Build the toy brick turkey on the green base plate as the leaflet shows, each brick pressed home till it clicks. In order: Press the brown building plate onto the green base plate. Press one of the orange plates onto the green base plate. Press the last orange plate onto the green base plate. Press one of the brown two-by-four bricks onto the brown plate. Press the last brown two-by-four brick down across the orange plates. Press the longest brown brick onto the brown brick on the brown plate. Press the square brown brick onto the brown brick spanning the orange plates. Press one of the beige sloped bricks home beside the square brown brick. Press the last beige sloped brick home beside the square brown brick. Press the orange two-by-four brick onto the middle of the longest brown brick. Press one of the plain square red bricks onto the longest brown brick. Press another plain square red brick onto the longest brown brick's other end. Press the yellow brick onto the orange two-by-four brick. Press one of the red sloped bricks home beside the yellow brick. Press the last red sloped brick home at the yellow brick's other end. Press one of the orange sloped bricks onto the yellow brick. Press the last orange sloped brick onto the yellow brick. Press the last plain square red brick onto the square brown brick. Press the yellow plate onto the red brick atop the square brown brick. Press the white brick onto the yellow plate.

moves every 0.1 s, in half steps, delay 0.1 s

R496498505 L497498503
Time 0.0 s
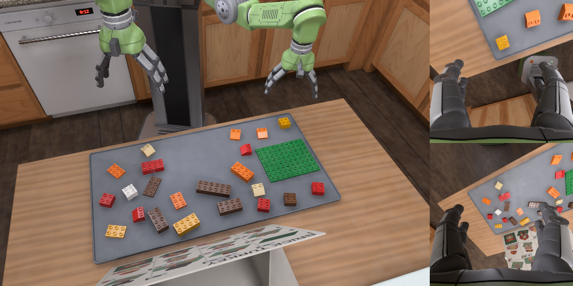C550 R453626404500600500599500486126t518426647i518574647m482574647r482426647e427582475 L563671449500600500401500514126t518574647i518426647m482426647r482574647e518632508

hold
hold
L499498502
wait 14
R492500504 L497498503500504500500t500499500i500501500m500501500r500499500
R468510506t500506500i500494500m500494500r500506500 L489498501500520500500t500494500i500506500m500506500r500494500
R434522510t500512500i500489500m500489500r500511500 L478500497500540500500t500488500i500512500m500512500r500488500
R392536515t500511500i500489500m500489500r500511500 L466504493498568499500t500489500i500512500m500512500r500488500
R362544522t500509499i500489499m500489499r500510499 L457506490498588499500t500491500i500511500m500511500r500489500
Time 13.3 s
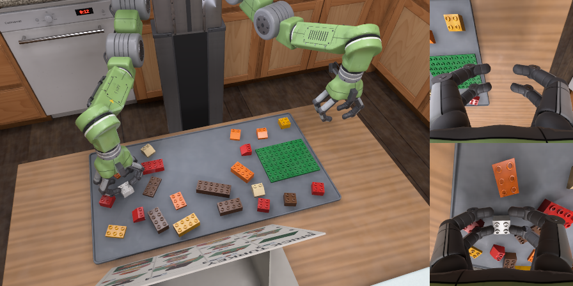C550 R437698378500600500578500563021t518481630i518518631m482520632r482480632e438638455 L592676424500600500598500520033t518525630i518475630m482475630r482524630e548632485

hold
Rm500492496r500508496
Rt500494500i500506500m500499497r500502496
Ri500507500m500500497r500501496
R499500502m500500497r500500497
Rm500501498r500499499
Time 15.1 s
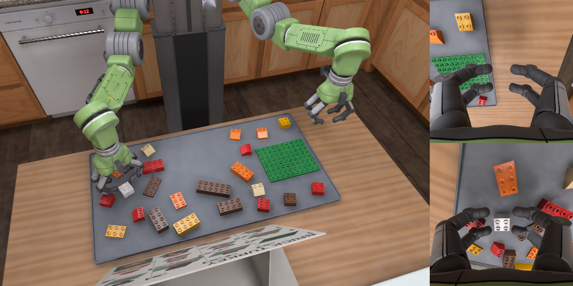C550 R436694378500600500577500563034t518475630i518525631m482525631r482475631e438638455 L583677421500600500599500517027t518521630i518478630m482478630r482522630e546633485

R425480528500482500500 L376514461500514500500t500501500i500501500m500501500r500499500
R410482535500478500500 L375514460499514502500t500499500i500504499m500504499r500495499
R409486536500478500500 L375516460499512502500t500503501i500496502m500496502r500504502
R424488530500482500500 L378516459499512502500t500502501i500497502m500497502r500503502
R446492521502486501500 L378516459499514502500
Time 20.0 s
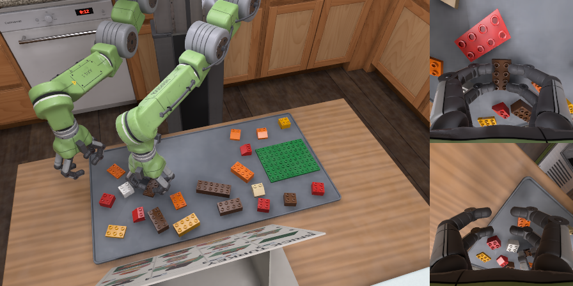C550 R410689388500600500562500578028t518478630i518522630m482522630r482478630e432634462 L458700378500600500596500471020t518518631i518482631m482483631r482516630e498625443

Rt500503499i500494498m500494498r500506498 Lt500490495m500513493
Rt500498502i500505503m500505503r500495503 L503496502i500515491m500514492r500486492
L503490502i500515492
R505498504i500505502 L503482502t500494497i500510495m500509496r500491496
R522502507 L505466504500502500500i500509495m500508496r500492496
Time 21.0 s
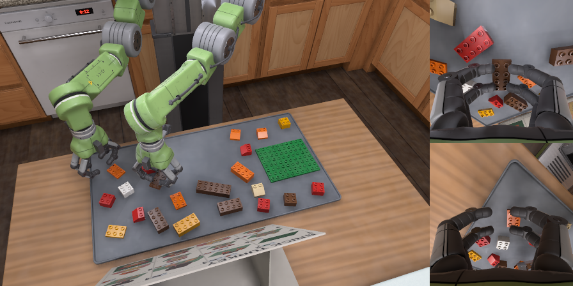C550 R422692390499600500562500578027t518479631i518521631m482521631r482478631e436636466 L466692380500600500593500463019t518517630i518482630m482483630r482516630e505628448

R525506507 L632500528501536498500
L631500527502538497500
L631502527502538497500i500511494
L631502527501536498500
L633500527501536498500
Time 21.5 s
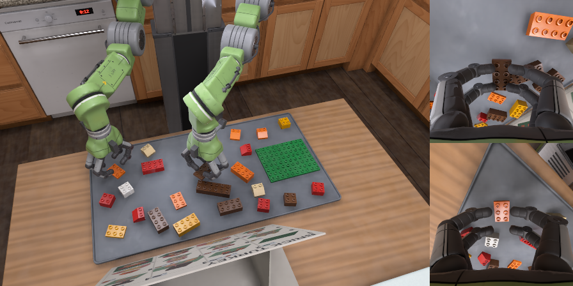C550 R428694392500600500562500578027t518479631i518521631m482521631r482478631e437637468 L499691386499600499577500436019t518517630i518482630m482483630r482516630e522636460

L635500528501536498500
L635500528501538498500
L632502528501538498500
L632500528501536498500
Re501502498 L631502527500536497500e535486520
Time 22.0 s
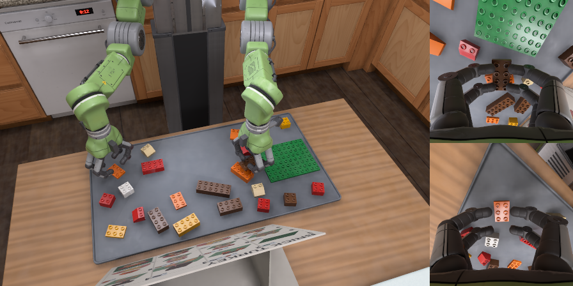C550 R428694392500600500562500578027t518479631i518521631m482521631r482478631e437637468 L532691393499600500552500415019t518517630i518482630m482483630r482516630e535637470

R500498503 L617506524500532497500
L597512521501528498500
L562518515501518498500
L532520507500508497500
L510514503500502497500
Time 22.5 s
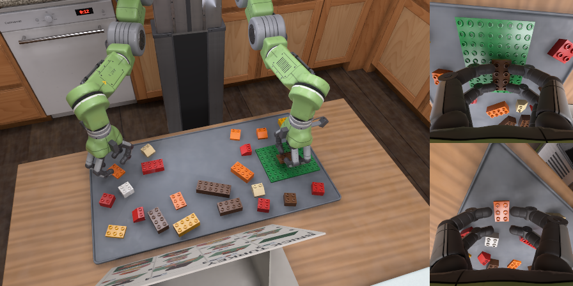C550 R429694392500600500562500578027t518479631i518521631m482521631r482478631e437637468 L558693398499600500529500404019t518517630i518482630m482483630r482516630e542635473

hold
hold
hold
hold
hold
L499500502
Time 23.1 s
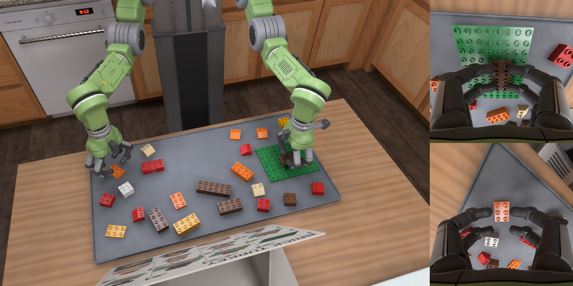C550 R428694392500600500562500578027t518479631i518521631m482521631r482478631e437637468 L560695398500600500528500404019t518518630i518482630m482483630r482516630e542636473

hold
hold
L499498502
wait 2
L499508502
L500518500
L500518500
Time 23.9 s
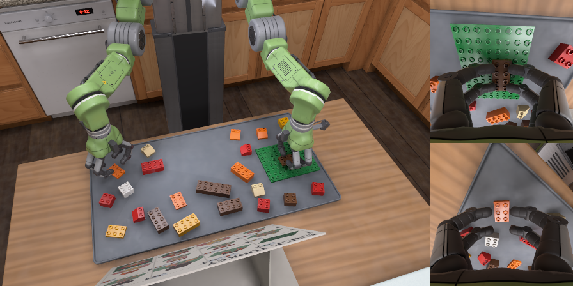C550 R428694392500600500562500578027t518479631i518521631m482521631r482478631e437637468 L559696398500600500529500404019t518518630i518482630m482483630r482516630e542636473

L502512501t500492495m500509496r500491495
L500506503
hold
hold
hold
R502512501e500498497 L500516503
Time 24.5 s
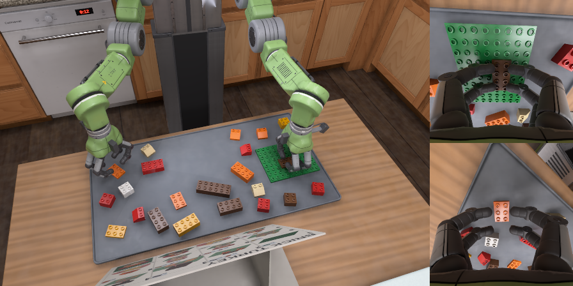C550 R428694392500600500562500578027t518479631i518521631m482521631r482478631e437637468 L560698398500600500528500404019t518517630i518482630m482483630r482516630e542638473

R502524501 L500528503
R502528501 L499536504
R501524498 L499540504t500491495i500515493m500513494r500489496
R502516497 L499538504i500517493m500516492r500486493
R502512497 L501534506t500489495i500520491m500518491r500484491
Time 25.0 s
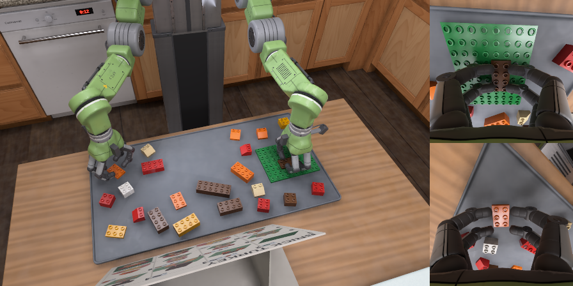C550 R428699392500600500562500578027t518479631i518521631m482521631r482478631e437639468 L560700398501600499528499404020t518517628i518481629m482482629r482516628e542638473

L501518506t500488495i500521490m500520490r500482490
L501500506t500487495i500522490m500521490r500481490
L499498504t500487494i500522489
hold
L499500504t500488494i500520489m500519489r500483490
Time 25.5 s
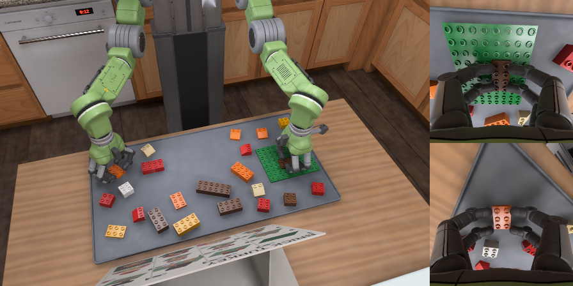C550 R429700391500600500562500578027t518479631i518521631m482521631r482478631e437639468 L560699398500600500528500404019t518517629i518481630m482483630r482516629e542638473

Lt500489495i500518490m500517490r500485491
Lt500490495i500517491m500515491r500486492
Lt500491495i500515492m500514492r500487492
Rt500506500i500495500m500495500r500505500 Lt500495497i500508496m500508496r500493496
R500502503 L500500503t500499500i500501500m500501500r500499500
Ri500495500m500495500r500505500 Lt500501500i500499500m500499500r500501500
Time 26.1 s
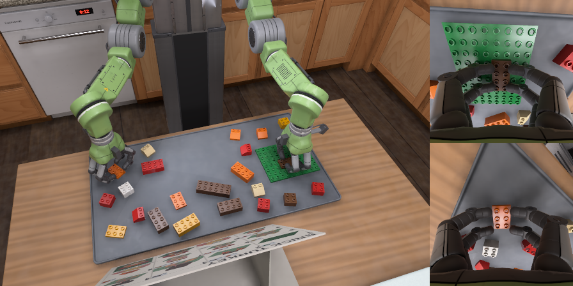C550 R429700391500600500562500578025t518480631i518521631m482521631r482479631e437639468 L560699398500600500528500404019t518517630i518482630m482483630r482516630e542638473

R500502503t500501499i500497499m500497499r500503499 Lt500502500i500498500m500498500r500502500
Rt500505496i500490495m500491495r500508495 Lt500503500i500497500m500497500r500503500
Rt500510494i500484491m500484491r500515491 Lt500503500i500496500m500496500r500503500
Rt500511493i500483490m500484490r500516490 Lt500507500i500492500m500491500r500508500
Rt500510494i500484491m500485491r500515491 Lt500506501i500492501m500490501
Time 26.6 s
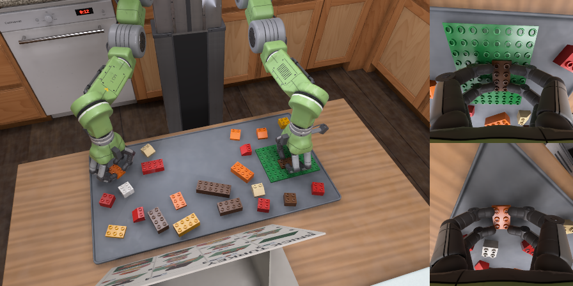C550 R429700392500600500562500578019t518483631i518518631m482518630r482482630e437639468 L560699398500600500528500404025t518520630i518480630m482481630r482518630e542638473

Ri500485492m500486492r500514492 Li500496501r500507501
Rt500509495i500486492 Lm500498500
Rm500487493r500513493 Li500501500m500501500r500501500
R499496502t500508495i500487493 L499492502t500499500i500502500m500503500r500499500
R499490502 L499482502
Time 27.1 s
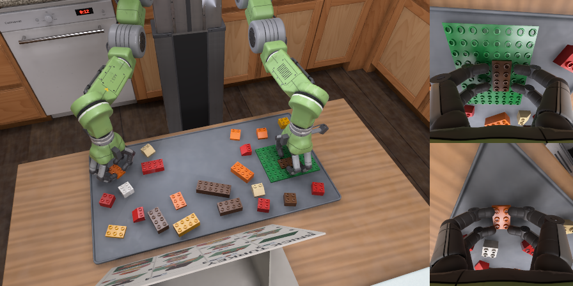C550 R429700392500600500562500578019t518483630i518518631m482518630r482482630e437639468 L560699398500600500528500404037t518526631i518473631m482473631r482526631e542638473

R502474501r500512493 L505474504500494500500
R506458502 L517474508500480500500
R531454506500504500500m500488493 L535478514500460500500
R570464511500510500500 L555484520500436500500
R603480513500514500500m500488494r500512494 L570488524500420500500
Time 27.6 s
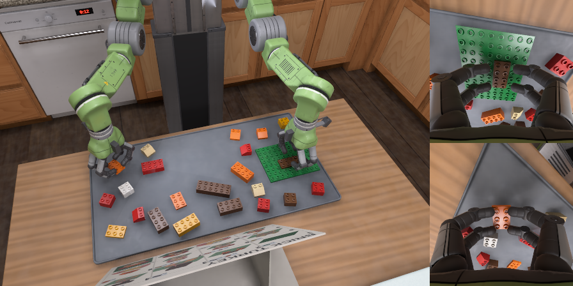C550 R431694392500600500563500578019t518483630i518518631m482518630r482482630e438637469 L563694399500600500542500409034t518525631i518475631m482475631r482525630e543637474

R623492516501518498500 L575490524500414500500
R632498518501520498500 L575490524500412500500
R633500517501520498500 L573490526501412498500
R633500517501520498500e525506484 L572488525501414498500
R633498517500520497500e531500479 L572490525500414500500
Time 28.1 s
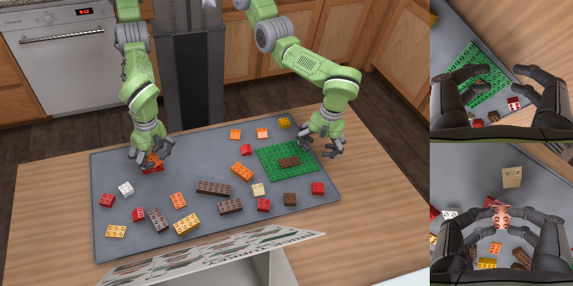C550 R461691396499600500574501567019t518483630i518518631m482518630r482482630e442639470 L581692405500600500593500462034t518525631i518475631m482475631r482525630e549638474

R634498519500520497500 L570490524500416500500e529494495
R634498519500520497500 L566490525500420500500
R633498517500520497500 L555490520501434498500
R633500517500520497500 L539496515501452498500
R633498517500520497500 L521496509500472500500
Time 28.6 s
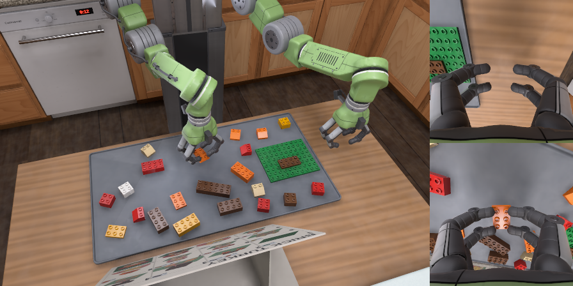C550 R495691400499600500585501553019t518483630i518518631m482518630r482482630e453639463 L599690411500600500595500531034t518525631i518475631m482475631r482525630e555638474

R632498518500520497500 L508498506500488500500
R632498518500520497500
R632498518500520497500
R626500516500518497500
R612506515500516497500
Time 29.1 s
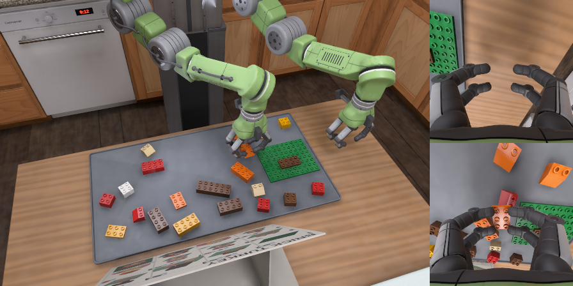C550 R530691404498600500593501537019t518483630i518518631m482518630r482482630e472637454 L602689412500600500590500544034t518525631i518475631m482475631r482525630e557638473

R583512510498512496500
R546516505498508496500
R518516503
R502508501
hold
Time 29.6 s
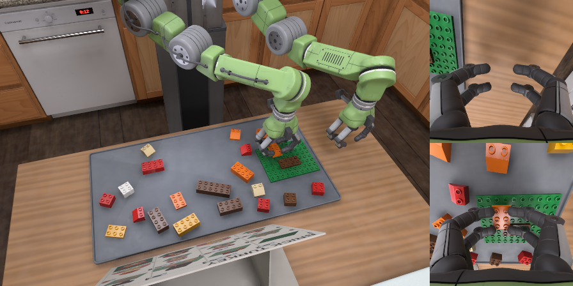C550 R548695406499600500596501528019t518483630i518518631m482518630r482482630e485633451 L602689412500600500590500543034t518525631i518475631m482475631r482525630e557638473

R497498500500500497500
hold
hold
R497504498
R496508495
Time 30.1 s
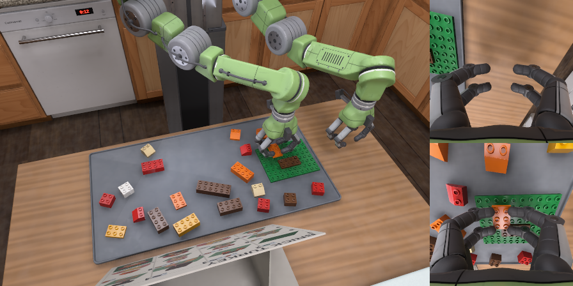C550 R548695406500600500596500528019t518483630i518518631m482518630r482482630e485634451 L602689412500600500590500543034t518525631i518475631m482475631r482525630e557638473

R498510496
R498510499
R497512500
R497510500
hold
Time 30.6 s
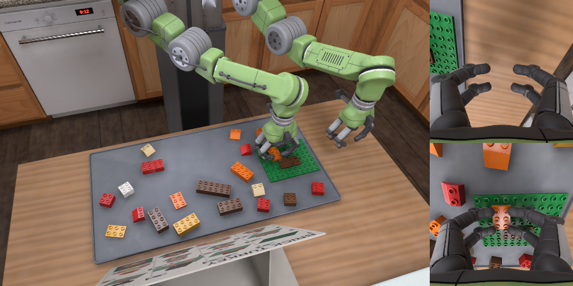C550 R548698405500600500596500528019t518483630i518518631m482518630r482482630e485634450 L602689412500600500590500543034t518525631i518475631m482475631r482525630e557638473

hold
hold
R497514500
R497524500
R497532500
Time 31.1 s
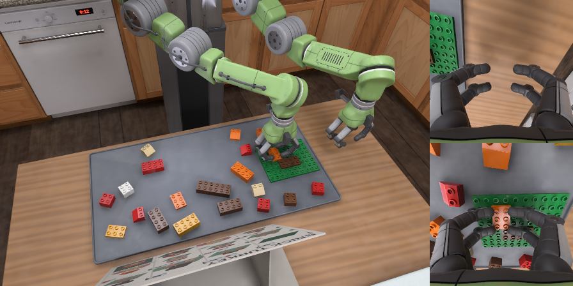C550 R548698405501600500596499528020t518482630i518518630m482518630r482482630e485634450 L602689412500600500590500543034t518525631i518475631m482475631r482525630e557638473

R497534500t500510495i500485492m500486492r500515492
R497532500t500511495i500484492m500484492r500517492
R496530499t500513494i500482490m500482490r500519490
R494516501t500514494i500480489m500480489r500521489
R494504501t500515493i500479488m500479488r500522488
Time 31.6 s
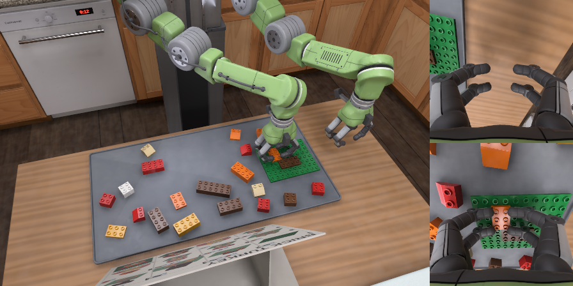C550 R549699405501600499596499528020t518482629i518518629m482517629r482482629e486635450 L601689412500600500590500543034t518525631i518475631m482475631r482525630e557638473

R497502500
R497502500t500514493i500479488m500480488r500521488
R496502502i500480489m500481489r500520489
hold
Rt500510496i500485493m500486493r500515493
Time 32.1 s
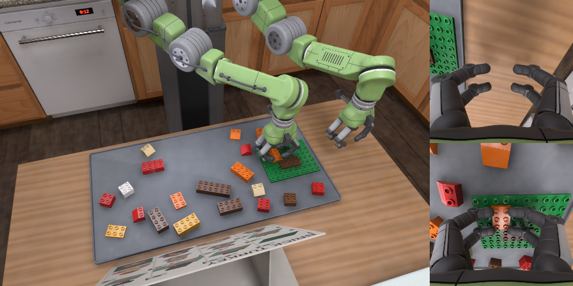C550 R549699405500600500596500528020t519482630i518518630m482518630r482482630e485635450 L602689412500600500590500543034t518525631i518475631m482475631r482525630e557638473

Rt500503499i500494498m500495498r500505498
R496502502t500499500i500500499m500500499r500499500
Rt500498500i500501500m500501500
Rt500497500i500502500m500502500r500497500
Rt500497500i500503500m500503500r500497500
Rt500494500i500507500m500507500r500494500
Ri500508501m500508501r500494501
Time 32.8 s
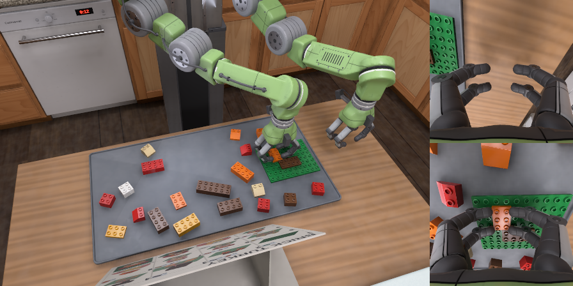C550 R548700405500600500596500528025t519479630i518520629m482520629r482480630e485635450 L602689412500600500590500543034t518525631i518475631m482475631r482525630e557638473

Ri500507501m500508501
Rt500498501i500503501m500504501
Rm500500501
Ri500499500m500499500
hold
Ri500499500m500499500
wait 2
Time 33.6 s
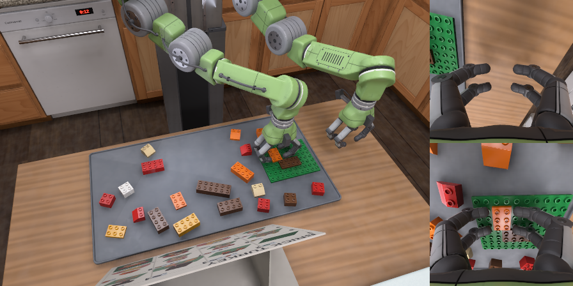C550 R548700405500600500596500528036t519474631i518526630m482526631r482474631e485635450 L602689412500600500590500543034t518525631i518475631m482475631r482525630e557638473

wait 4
R496498502
hold
R496498502
hold
hold
R498486503t500502499i500498499m500497499r500502499 Lt500496500i500504500m500503500r500497500
R494476501500498500500t500504498i500494498m500494498r500506498 L493498500t500497499i500507498m500506498r500494498
R479472494t500501500i500498500m500498500r500502500 L473498492t500499500i500502500m500502500r500498500
R455476486500498500500i500501501m500501501r500499501 L445500483t500499499i500504499m500504499r500496499
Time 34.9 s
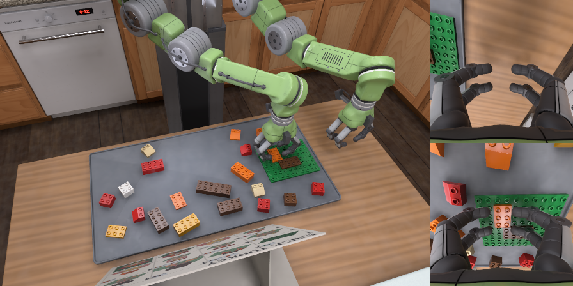C550 R548697405500600500596500529031t519476629i518523629m482522630r482478629e485635450 L601689411500600500590500543027t518522630i518479630m482479630r482521630e557638473

R420484476502496501500m500503501e453506502 L412502470t500494497i500510496m500510496r500490496e486508499
R390490466502494501500 L388502462t500500499i500501500m500501500r500499500
R376494461500492500500 L376502458t500501501i500496501m500497501r500503501
R373496458499492502500 L373504458m500494503r500506503
R375494460500492503500 L373502456i500496501
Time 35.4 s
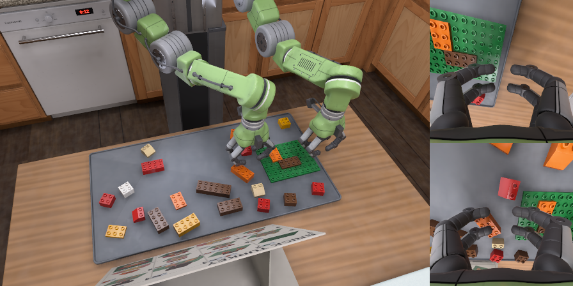C550 R524693397501600500594499534034t519475631i518525630m482525631r482476631e471638452 L576690402500600500590499543025t518522630i518481630m482481630r482519629e548640473

R375494460500492503500 L373502456
R376494458500492503500 L373502456
R376496458500492503500 L373502456
R375496460500492503500 L372504457
R375494460499492502500 L373504455
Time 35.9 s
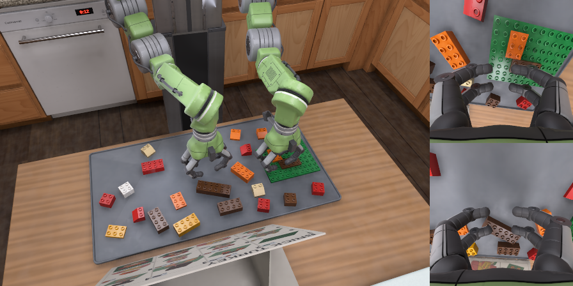C550 R493692386500600500592500540034t519475631i518525630m482525631r482476631e457640453 L544691391501600501590499543027t518522630i518479630m482479631r482521631e539642467

R375494460499492502500 L373502456
R375494460502492501500 L373502456
R376494458500492503500e466478479 L373502456e472494471
R376494458499492502500e465476476 L376502455
R378494459499492502500e481488485 L376502455e442460441
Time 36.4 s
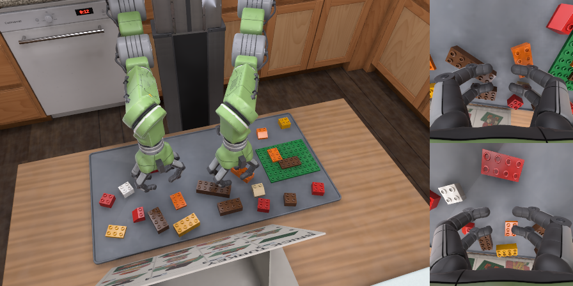C550 R461691375501600500588499547034t519475631i518525630m482525631r482476631e446638451 L512693379500600500590500543027t518522630i518478630m482479631r482521631e528640456

R379492460499492502500e466484466 L376500455
R384492461500494503500 L382500457
R394494467500494503500 L392500463
R421494475 L419498471
R448496485499496502500 L446498481
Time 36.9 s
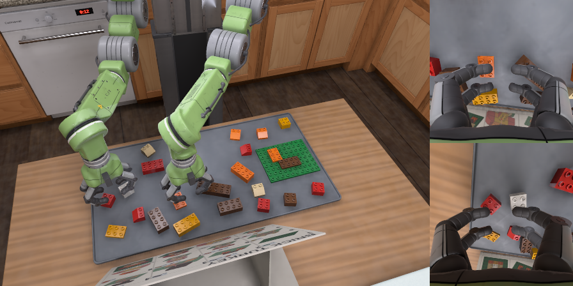C550 R432690365500600501585499552034t519475631i518525630m482525631r482476631e437633443 L481694368501600501590499543027t518522630i518478630m482479631r482521631e512628441

R476496495 L476498492
R494496501 L496496499
hold
hold
hold
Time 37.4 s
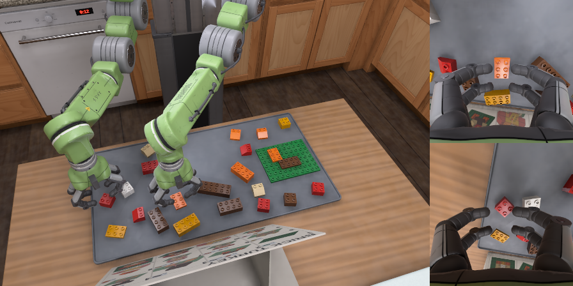C550 R427689364500600500585500553034t519475631i518525630m482525631r482476631e435632441 L476694366500600500590500543027t518522630i518478630m482479631r482521631e507623437

hold
R503498502
R506498502
hold
hold
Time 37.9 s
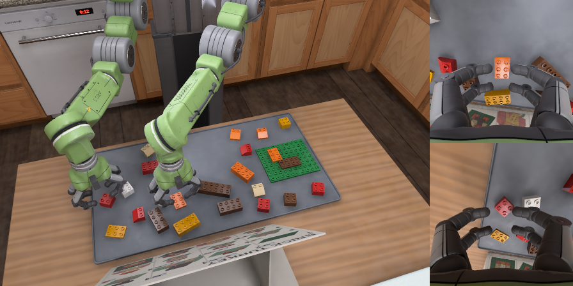C550 R427689364500600500585500553034t519475631i518525630m482525631r482476631e435632441 L476694366500600500590500543027t518522630i518478630m482479631r482521631e507623437

hold
hold
L500518503
L503536502
L503534502
L503518502
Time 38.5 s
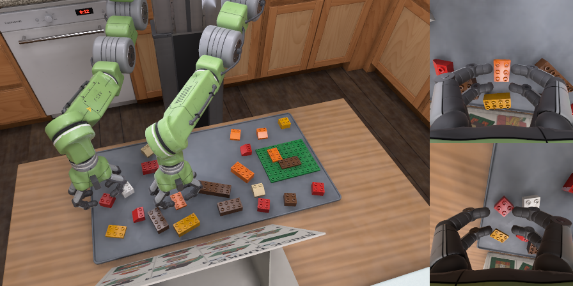C550 R427689364500600500585500553034t519475631i518525630m482525631r482476631e435632441 L476698366500600500590500543027t518522630i518478630m482479631r482521631e507623436

L500506503
hold
hold
hold
hold
hold
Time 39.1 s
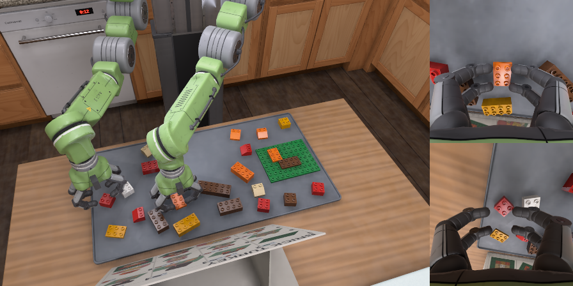C550 R427689364500600500585500553034t519475631i518525630m482525631r482476631e435632441 L476700366500600500590500543027t518522630i518478630m482479631r482521631e507623436

L505498504
hold
L504496505
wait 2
L503500502t500495500i500502500m500503500r500497500
L503502502t500493500i500505500m500505500r500495500
